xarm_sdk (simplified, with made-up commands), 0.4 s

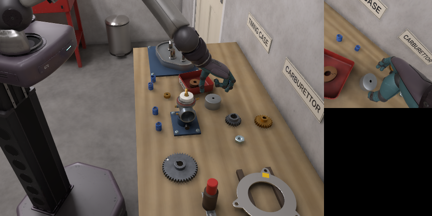R 630 218 77, 0 0 -100, 90 43 0, 72, tips 15 4 124, 24 90 125, 7 90 125, -10 40 66, -22 39 60. Base. Camera 714 -616 687, -24 72 -65, 95 31 -2
arm.set_servo_cartesian([629.9, 218.2, 76.9, -179.8, -0.1, 115.5])
arm.set_gripper_position(635)
arm.move_thumb(15.3, 3.6, 124.0)
arm.move_index(24.2, 90.3, 125.3)
arm.move_middle(6.8, 90.3, 124.8)
arm.move_ring(-10.2, 40.1, 66.2)
arm.move_little(-21.7, 38.7, 59.8)
base.move(0.0, 0.0, 0.0)

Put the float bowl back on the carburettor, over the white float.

arm.set_servo_cartesian([630.3, 218.0, 61.5, -179.9, -0.1, 116.0])
arm.move_thumb(15.4, 3.5, 124.0)
arm.move_index(24.2, 90.5, 125.3)
arm.move_middle(6.7, 90.3, 124.8)
arm.move_ring(-10.3, 40.6, 65.5)
arm.move_little(-21.4, 38.6, 59.9)
